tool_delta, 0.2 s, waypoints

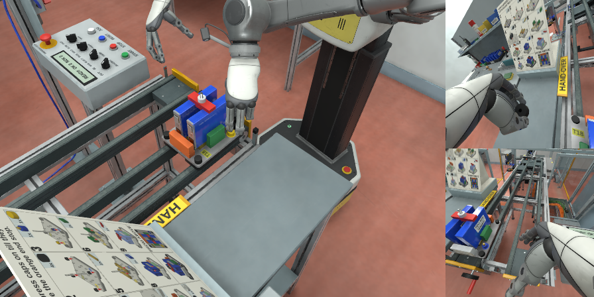R -145 642 925, 49 85 -19, -74 29 -60, 104, tips 9 -10 133, 25 112 135, 7 113 135, -11 113 131. L 28 591 561, 0 100 0, 2 0 100, 25, tips 15 -28 134, 26 -68 136, 6 -70 135, -11 -47 60. Base. Camera 815, 0 78 63, 100 0 0

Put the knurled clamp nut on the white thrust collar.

R500500500499500500500 L554579493500500468486t501484496i498508498m500508497r500500500 B500499500
